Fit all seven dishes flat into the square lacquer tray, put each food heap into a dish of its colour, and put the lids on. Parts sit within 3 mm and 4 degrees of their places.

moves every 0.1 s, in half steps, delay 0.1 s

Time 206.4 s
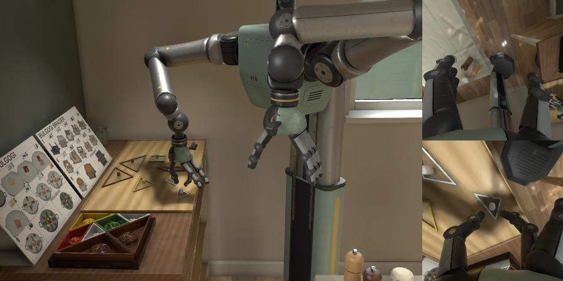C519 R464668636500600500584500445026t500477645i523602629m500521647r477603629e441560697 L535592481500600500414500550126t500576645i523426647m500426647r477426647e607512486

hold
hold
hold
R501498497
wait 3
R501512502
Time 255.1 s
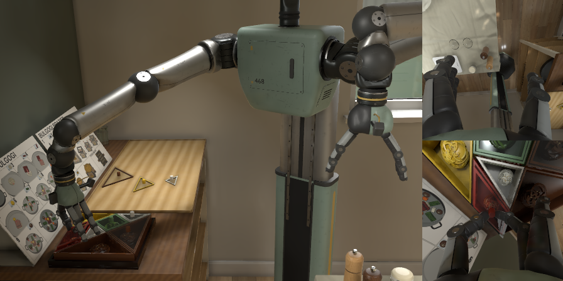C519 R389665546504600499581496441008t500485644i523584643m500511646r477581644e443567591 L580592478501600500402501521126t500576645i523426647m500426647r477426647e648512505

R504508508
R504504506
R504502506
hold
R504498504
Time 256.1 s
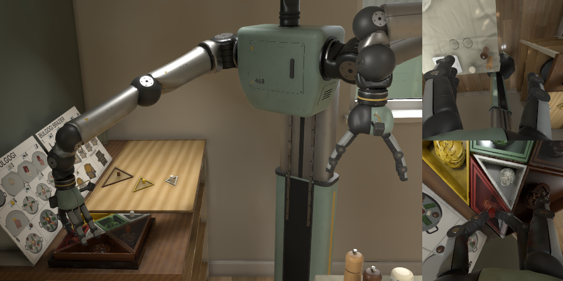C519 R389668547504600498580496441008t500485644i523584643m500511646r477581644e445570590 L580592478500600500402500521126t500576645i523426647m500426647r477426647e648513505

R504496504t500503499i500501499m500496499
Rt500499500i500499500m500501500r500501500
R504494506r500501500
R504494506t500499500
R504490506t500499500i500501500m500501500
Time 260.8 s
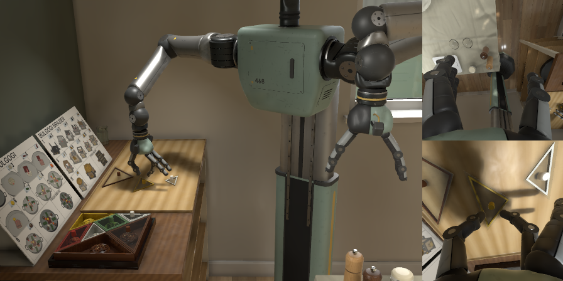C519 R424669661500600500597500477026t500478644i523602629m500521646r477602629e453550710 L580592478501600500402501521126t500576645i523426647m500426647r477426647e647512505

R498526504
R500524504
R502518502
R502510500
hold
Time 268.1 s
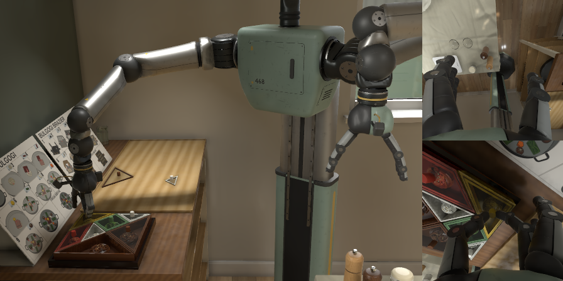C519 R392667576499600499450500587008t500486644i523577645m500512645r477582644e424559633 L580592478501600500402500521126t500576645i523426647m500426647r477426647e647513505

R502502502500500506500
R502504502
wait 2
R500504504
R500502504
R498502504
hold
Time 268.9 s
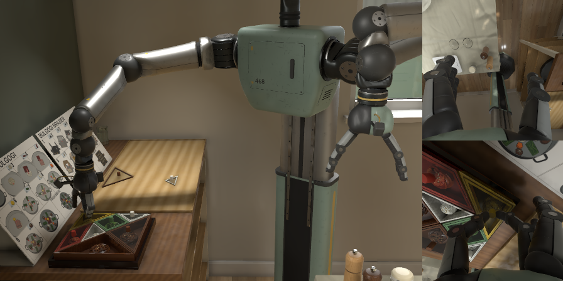C519 R392667576496600499450499587008t500486644i523577645m500512645r477582644e424559634 L581592478500600500402500521126t500576645i523426647m500426647r477426647e647513505

hold
R500504504
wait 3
Rm500485494r500499500
hold
hold
R500502504t500506498m500492497
Rt500499500m500499500
R500500504m500501500
R500498504t500499500
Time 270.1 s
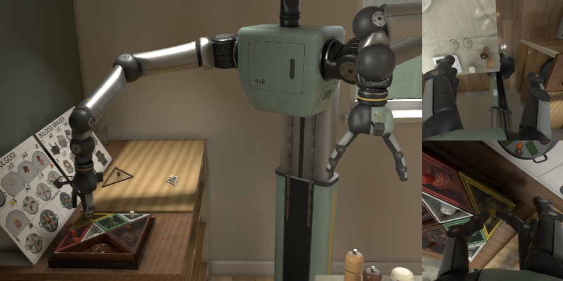C519 R391667576496600499450499587010t500485644i523577645m500513646r477581644e424559634 L580592478500600500402500521126t500576645i523426647m500426647r477426647e647513505

Rm500501500
R500492502t500499500i500502499m500501500r500502499
R500476502t500495500i500503499m500505500r500503499
R502460506t500493500i500513493m500506500r500511494
R504448532500510500500t500495501i500517491r500513491
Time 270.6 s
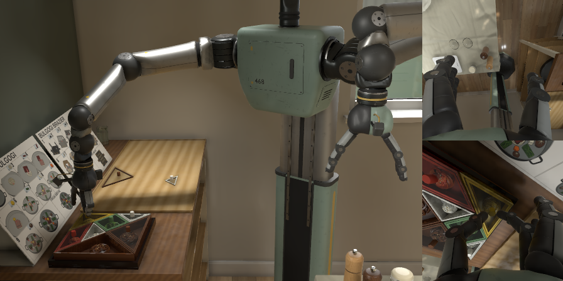C519 R391662577496600499450499587019t500480644i523582643m500517646r477586642e423557636 L580592478501600500402501521126t500576645i523426647m500426647r477426647e648513505

R504444562500520500500i500516490r500512492
R503462596500532498500i500511491m500502501r500511492
R505482622500544498500i500504496r500508494
R505494634500554498500i500504496
R505498632498558498500r500502498
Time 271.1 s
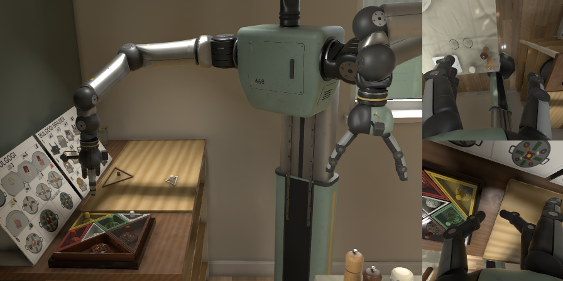C519 R392654600496600500477499597026t500477645i523596635m500521647r477601631e423553656 L580592478500600500402500521126t500576645i523426647m500426647r477426647e648513505

R503500630498560498500
R505500632500564498500r500501499
R507500630500566498500
R505500632498568498500
R505498630498564498500
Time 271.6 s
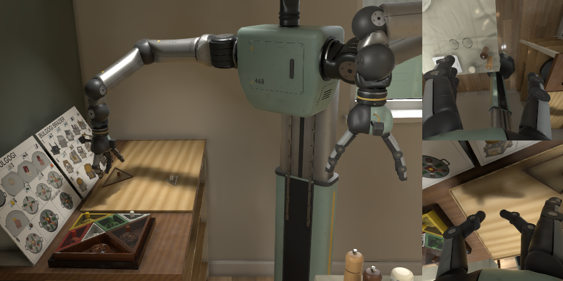C519 R393654639499600501543500590026t500477645i523596635m500521647r477602629e436551690 L580592478501600500402501521126t500576645i523426647m500426647r477426647e647512505

R505498632500562498500
R503502630500558500500
R505508628500554500500e550498556 Le498498498
R505522614498544500500
R503536592498534500500
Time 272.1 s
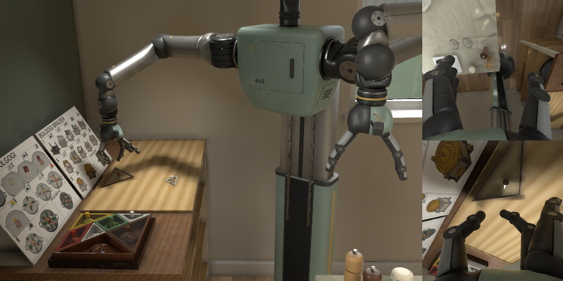C519 R394655671500600500581500559026t500477645i523596635m500521647r477602629e447549705 L580592478501600500402501521126t500576645i523426647m500426647r477426647e647512505

R504544562500524500500
R502544530500514500500
R502532510
R502518502
R504508500
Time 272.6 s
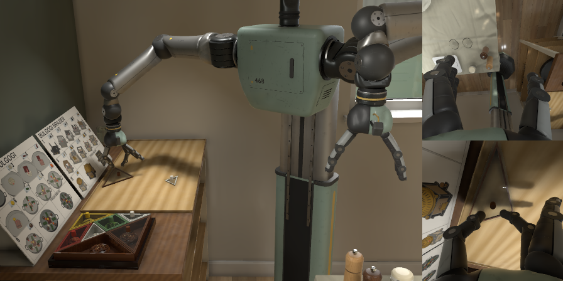C519 R394667683500600500589500546026t500478645i523596635m500521647r477602629e448550706 L580592478501600500402501521126t500576645i523426647m500426647r477426647e647512505

R504504502
hold
hold
hold
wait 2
R504512500500502502500
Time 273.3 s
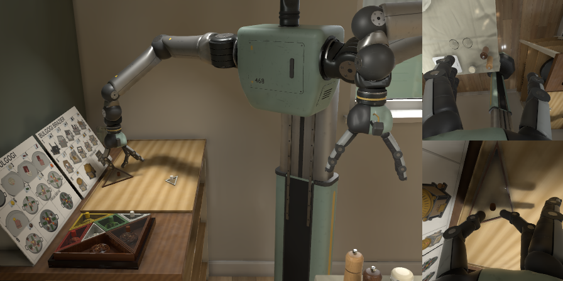C519 R394667683500600500589500546026t500478645i523596635m500521647r477602629e448550706 L580592478501600500402501521126t500576645i523426647m500426647r477426647e647512505

R504524498
R504526500
R502522502
R502514500
R504508500
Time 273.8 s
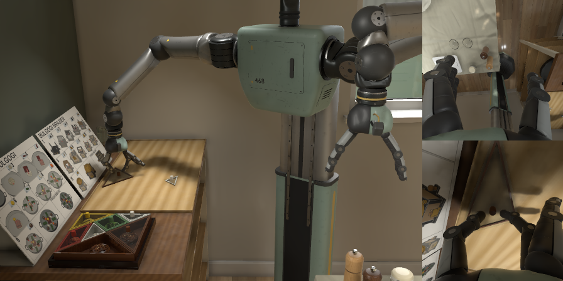C519 R394674683500600500589500545026t500478645i523596635m500521647r477602629e445551703 L580592478501600500402501521126t500576645i523426647m500426647r477426647e647512505

R504502502
hold
hold
hold
Rt500503500i500507494m500496500
Rt500505500m500494500
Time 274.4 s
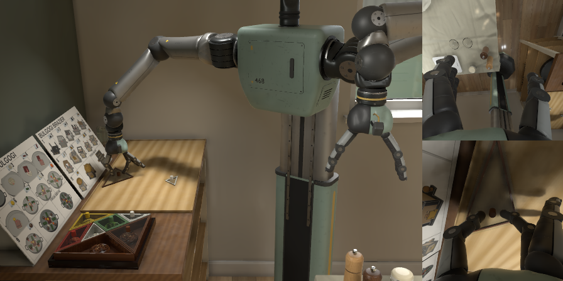C519 R394674683500600500589500545025t500478645i523597634m500520647r477602629e445551702 L580592478501600500402501521126t500576645i523426647m500426647r477426647e647512505

Rt500505500m500494500
Rt500505500m500494500
Rt500505500m500494500
Rt500505500m500494500
Rt500501500m500498499
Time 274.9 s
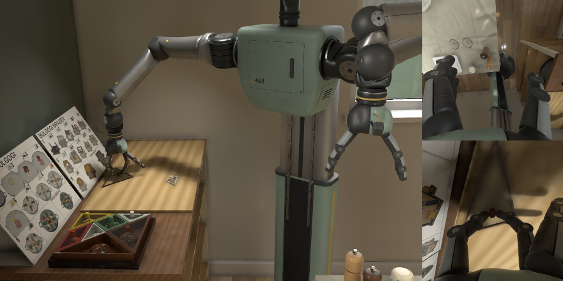C519 R394674683499600500589500545011t500484645i523601631m500513648r477602629e445551702 L580592478501600500402501521126t500576645i523426647m500426647r477426647e647512505

Rt500504498i500501499m500491496r500499501
R502500500t500509496i500498502m500484493r500495505
Rt500513494i500494505m500480490r500494505
R502486500i500493506m500481491r500493506
R502466500i500493505m500481491r500493505
R502442500i500494504r500495504e526496526
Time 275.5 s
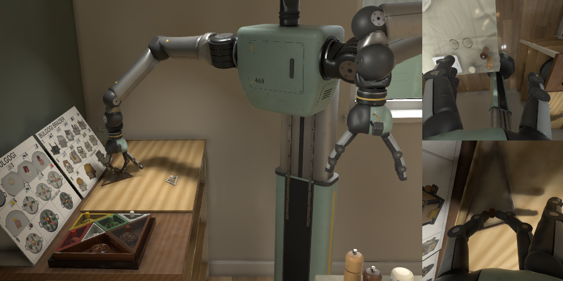C519 R394671683499600500589501545008t500485644i523593638m500511646r477593637e446550704 L580592478501600500402501521126t500576645i523426647m500426647r477426647e647512505

R502420500i500497502e530494532
R506416476500494500500r500496503e522496524
R510432434500486500500
R513454398500478500500i500502498r500499501
R515476380500472498500
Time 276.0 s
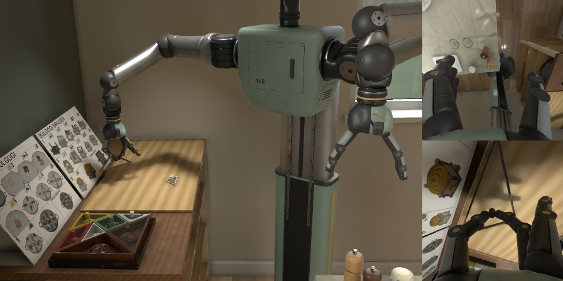C519 R395653670499600500584501554008t500485644i523586642m500511646r477588641e450549707 L580592478501600500402501521126t500576645i523426647m500426647r477426647e647512505

R517494376500466498500
R519498374500464500500
R519496378500462500500
R519496380500460500500
R517498380498458500500
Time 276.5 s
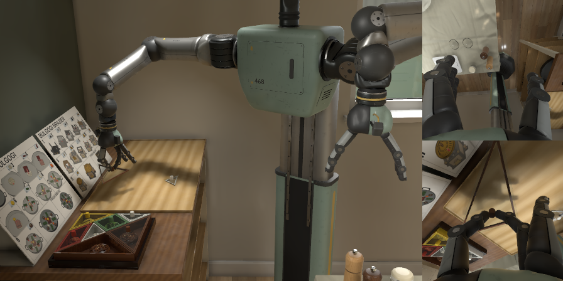C519 R399652636500600500561500579008t500485644i523584643m500511646r477588641e436551691 L580592478501600500402501521126t500576645i523426647m500426647r477426647e647513505

R517498376498456500500e449504408
R517498378500456500500e455498402
R515496376500454500500
R517498376500454500500
R517496378498456500500
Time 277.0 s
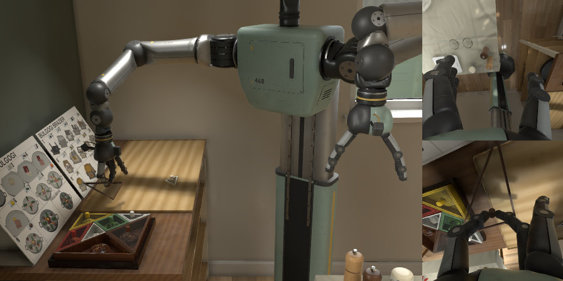C519 R403653604501600500526500597008t500485644i523584643m500511646r477588641e426551670 L580592478501600500402501521126t500576645i523426647m500426647r477426647e647512505

R517496380498456502500
R515498380500458502500
R515498378500460500500
R515496378500462500500
R515498378498464500500
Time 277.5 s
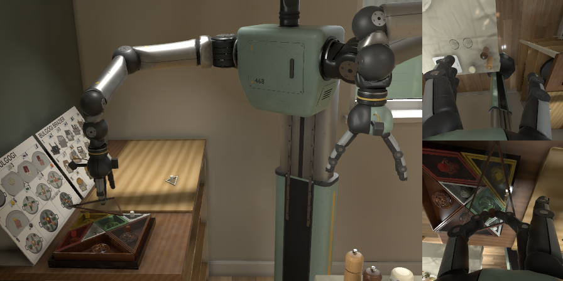C519 R407653566501600500482500598008t500485644i523584643m500511646r477588641e423553632 L580592478501600500402501521126t500576645i523426647m500426647r477426647e647513505

R515498380498468502500e529500372
R515504392500472502500e541502378
R513510404500478502500
R509522430498486502500
R504530460498492502500
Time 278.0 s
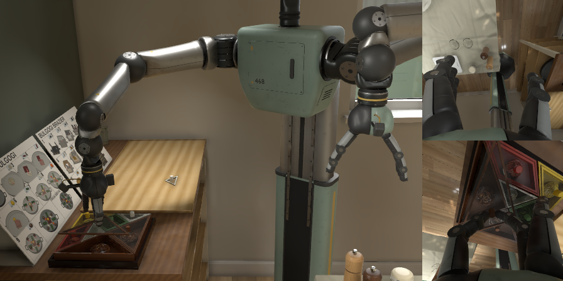C519 R411656537501600500459501591008t500485644i523584643m500511646r477588641e434555602 L581593477500600500402500521126t500576645i523426647m500426647r477426647e648513505

R502530486
R500522498
R500512504
R500506506
R500502504
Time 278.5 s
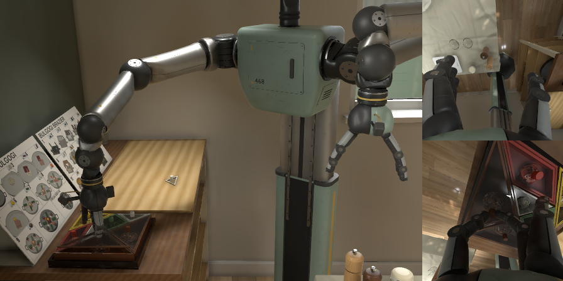C519 R411662535501600499458501591008t500485644i523584643m500511646r477588641e436559598 L580592478500600500402500521126t500576645i523426647m500426647r477426647e648513505

hold
hold
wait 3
R500498506
hold
hold
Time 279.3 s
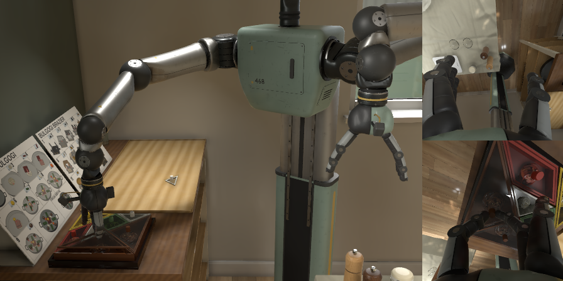C519 R411662535501600499458501591008t500485644i523584643m500511646r477588641e436559598 L581592478500600500402500521126t500576645i523426647m500426647r477426647e648513505

hold
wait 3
R502506504502498502500
R502514504
R502516504
R502514504500500502500
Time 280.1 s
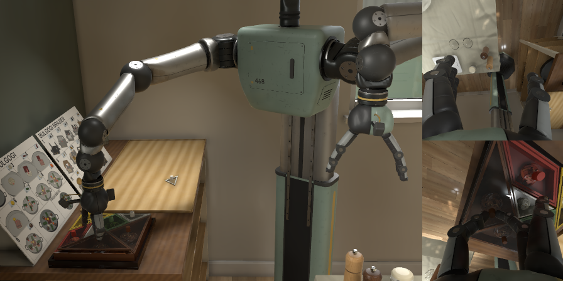C519 R411665536500600500457500590008t500485644i523584643m500511646r477588641e437560597 L581592478500600500402500521126t500576645i523426647m500426647r477426647e648513505

R502512504
R502508504
hold
hold
R500500504
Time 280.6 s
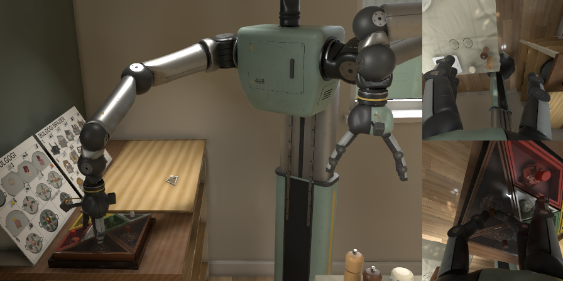C519 R411667536499600501457499590008t500486644i523584643m500511646r477588641e438562596 L581592478500600500402500521126t500576645i523426647m500426647r477426647e648513505

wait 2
Rt500509497i500504497m500485494
R502498504t500503499i500501499m500495498r500501500
R502496504t500499500i500501500m500501500
R500496502
R500494502t500499500r500500501
R502490504m500500499
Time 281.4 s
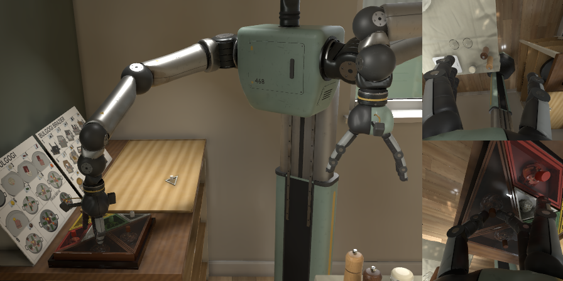C519 R411667536499600501457499590012t500484645i523583643m500513647r477588640e438561596 L580592478501600500402500521126t500576645i523426647m500426647r477426647e648513505

R502476504t500497500i500504498m500504500r500502499
R502464510t500492500i500508495m500509500r500506496
R512456540500504500500t500493500i500509494m500507500r500506496
R521458574500508498500t500496500i500512491r500509493
R531470604500510498500t500499500i500509493r500506496
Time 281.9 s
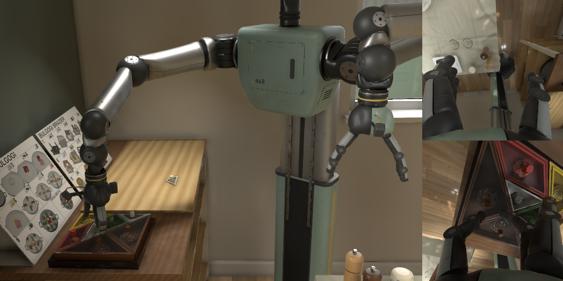C519 R413657543499600501460499591026t500477645i523594637m500521647r477593637e430555609 L581593477500600500402500521126t500576645i523426647m500426647r477426647e648513505

R537488624500514498500i500505496
R539496632498516498500i500504496r500504496
R539500630500518498500r500506494
R541500628500520498500i500504496r500506495
R541500626500520498500i500504497e499492614
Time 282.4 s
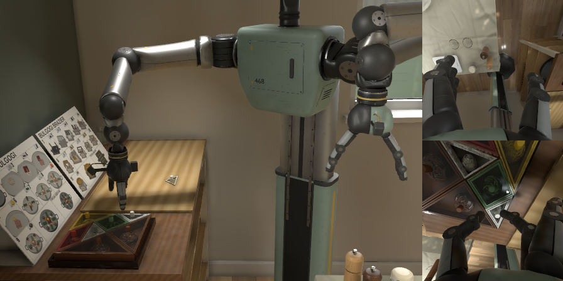C519 R423655578499600500474500597027t500477645i523597634m500521647r477601630e423554644 L580592478500600500402500521126t500576645i523426647m500426647r477426647e648513505

R539500626500520496500
R539500628500522496500
R539500630500522498500i500503497
R539498626500520498500
R539498628500522498500
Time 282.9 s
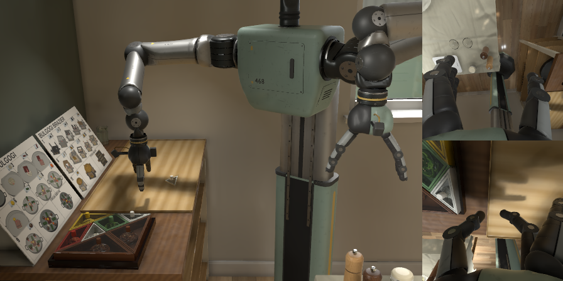C519 R434655613500600500494500600027t500477645i523602630m500521647r477603629e430552679 L580592478500600500402500521126t500576645i523426647m500426647r477426647e647513505

R539500626500522500500
R539500626500520500500
R539500624500518498500
R539502624500518498500e605482605 Le496498498
R539504624500516500500e615480597
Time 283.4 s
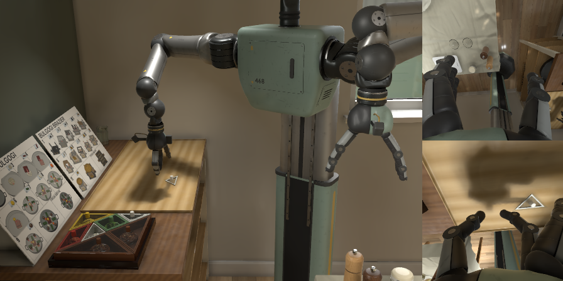C519 R444656648500600500514500599027t500477645i523602629m500521647r477603629e454548711 L580592478501600500402501521126t500576645i523426647m500426647r477426647e647512505

R535516608500512500500e601480571
R529530592500510498500e580484547
R518540560500508500500e540496522
R510544532e508508506
R504534516502502500500
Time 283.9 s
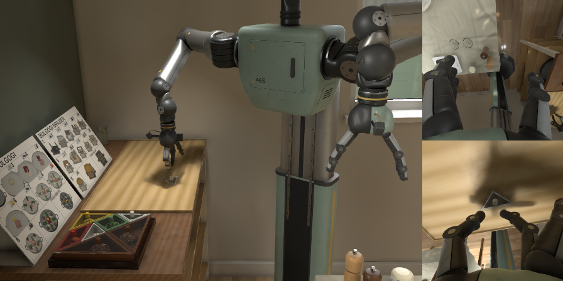C519 R451664669500600500522500598027t500477645i523602629m500521647r477603629e472545722 L581592478500600500402500521126t500576645i523426647m500426647r477426647e647512505

R500520506
R502510500
R504506500
R502502502
hold
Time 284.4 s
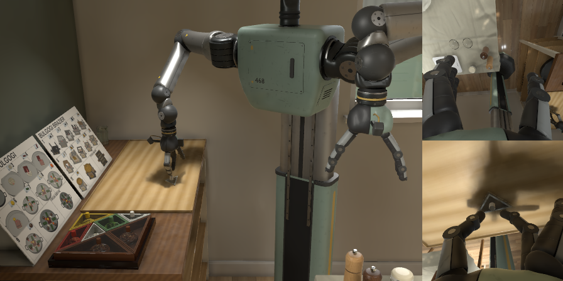C519 R451668670500600500522500598027t500477645i523602629m500521647r477603629e470546722 L580592478501600500402501521126t500576645i523426647m500426647r477426647e647512505

hold
hold
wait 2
R502500498
hold
hold
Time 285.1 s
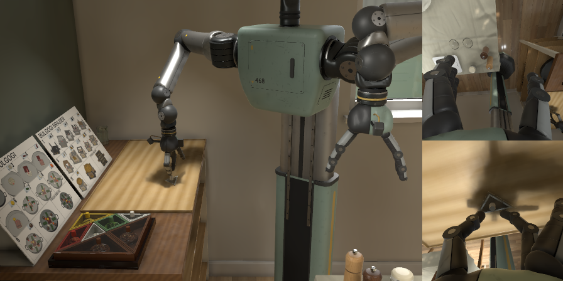C519 R451668669500600500522500598027t500477645i523602629m500521647r477603629e469546721 L580592478501600500402501521126t500576645i523426647m500426647r477426647e647512505

hold
R502510500
R502524500
R500526502
R500520502
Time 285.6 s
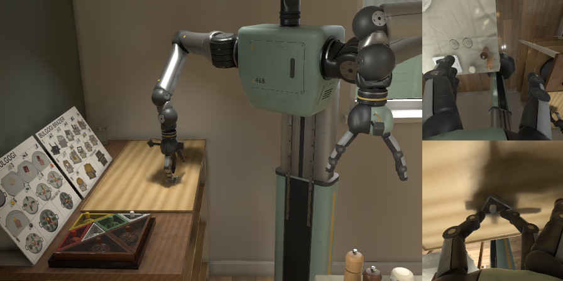C519 R451672669500600500522500598027t500477645i523602629m500521647r477603629e467547720 L580592478501600500402500521126t500576645i523426647m500426647r477426647e647512505

R502514502e482498490
R504510500e480494490
R504504500498502500500e490494494
hold
hold
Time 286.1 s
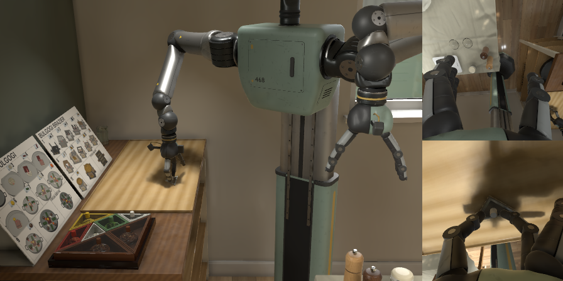C519 R451675669501600500523500597027t500477645i523602629m500521647r477603629e463547718 L580592478501600500402501521126t500576645i523426647m500426647r477426647e647512505

hold
Rt500502500m500498500
Rt500505500m500495500
hold
Rt500505500m500495500
Rt500505500m500495500
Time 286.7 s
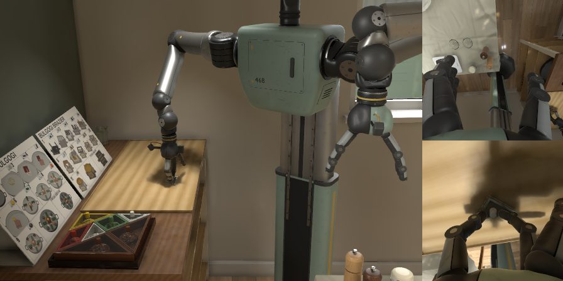C519 R451675669500600499523500597017t500481645i523602629m500516647r477603629e463546718 L580592478501600500402501521126t500576645i523426647m500426647r477426647e647512505

Rt500505500m500495500
Rt500505500m500495500
Rt500501500m500498499
Rt500505498i500498502m500491496r500498501
Rt500509496i500494505m500484493r500495504
R502496502t500512494i500494505m500481491r500494505
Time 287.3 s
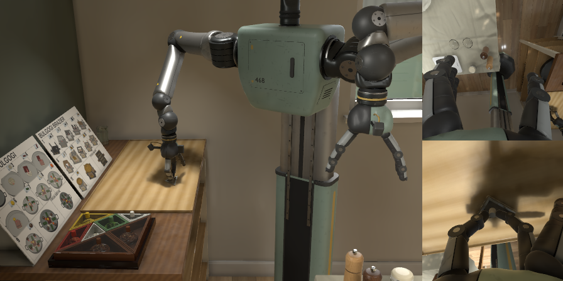C519 R451675669500600499523500597010t500485645i523602630m500513646r477601630e463546718 L580592478501600500402501521126t500576645i523426647m500426647r477426647e647512505

R502478500i500494505r500494505
R502454500t500512495i500494505m500481491r500494505
R502426500i500493505r500493505e546478524
R498412492500506500500i500493505r500493504
R484422456500528500500i500494504r500493504
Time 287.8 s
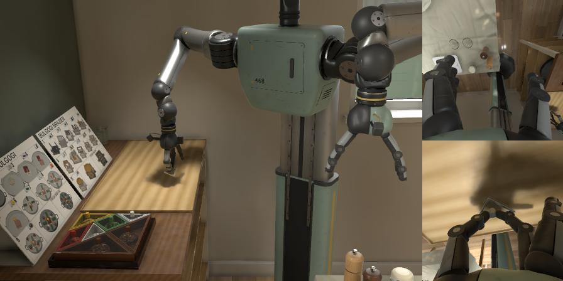C519 R451662669500600499524501597008t500486644i523592638m500512646r477592638e470543721 L580592478501600500402501521126t500576645i523426647m500426647r477426647e647512505

R469444418500550500500i500494504r500493504
R457470398500564500500i500496502r500493504
R457490400500568500500r500493504
R461498406500570500500
R467498416500570500500i500497502r500496502
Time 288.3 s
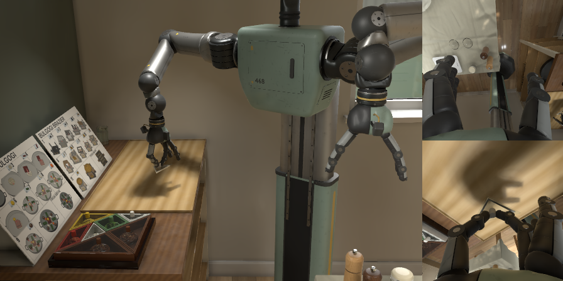C519 R440652643499600500574501567008t500486644i523585642m500512646r477581644e450547708 L580592478501600500402501521126t500576645i523426647m500426647r477426647e647512505

R471498420500570500500
R473498424500570500500
R471498426500570502500i500499500r500499500
R471498426500570502500
R471498428500570500500e457508424
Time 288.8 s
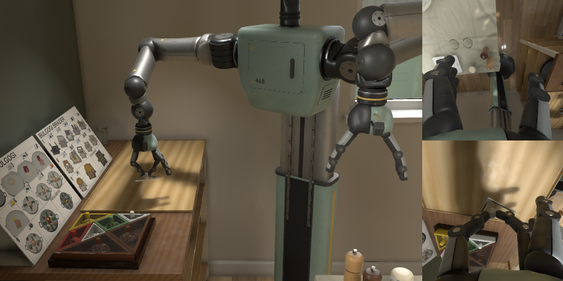C519 R432652623499600500599501513008t500486644i523582644m500512646r477578645e437551692 L580592478501600500402501521126t500576645i523426647m500426647r477426647e647513505

R471498428500572500500i500498501e463504426
R471498428500572502500e467504424
R473500430500570502500
R471498430498570500500
R471498426498570500500
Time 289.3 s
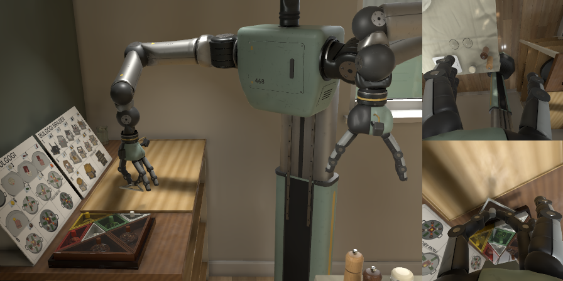C519 R423652601500600501582501443008t500486644i523580645m500512646r477578645e426553668 L580592478501600500402501521126t500576645i523426647m500426647r477426647e647513505

R471498424500570502500
R469498422500570502500
R467498420498570500500e491504414
R467496416498570500500
R465498412498570502500e501504404
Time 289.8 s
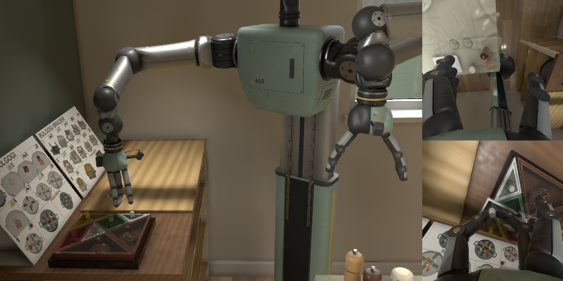C519 R414652581501600501535501406008t500486644i523580645m500512646r477578645e423555650 L580592478501600500402501521126t500576645i523426647m500426647r477426647e647513505

R461500406498568502500e507498394
R461506406498560502500e513502386
R465514414500552502500e523504390
R474526440498534502500e521510414
R484530466498516502500
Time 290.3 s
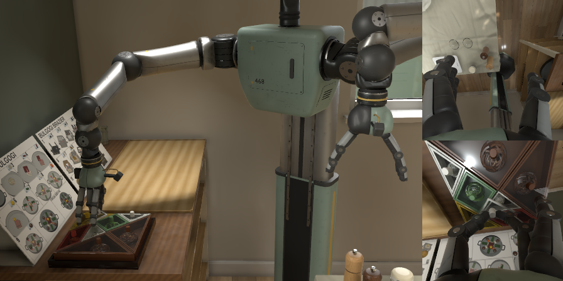C519 R404656555501600501477501403008t500486644i523580645m500512646r477578645e427556618 L580593477501600500402501521126t500576645i523426647m500426647r477426647e648513505

R494528490498506502500
R498520502
R498510504
R502506502
R502502502
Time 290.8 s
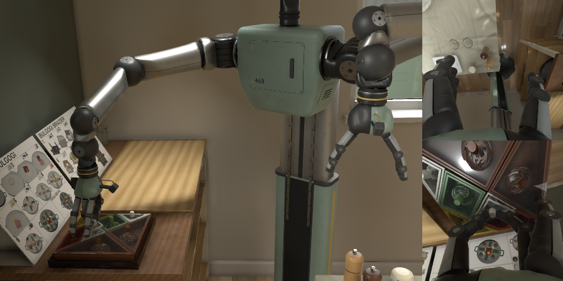C519 R403661553500600500474500403008t500486644i523580645m500512646r477578645e428559615 L580592478500600500402500521126t500576645i523426647m500426647r477426647e648513505

hold
hold
hold
hold
hold
hold
